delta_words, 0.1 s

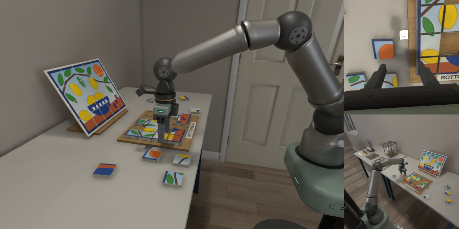R -20 342 647, -1 100 0, 21 0 98, 66. Base. Camera 415, 1 38 92, 100 -2 0

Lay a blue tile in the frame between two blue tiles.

R right 14 near 69 ccw 1 B500500500
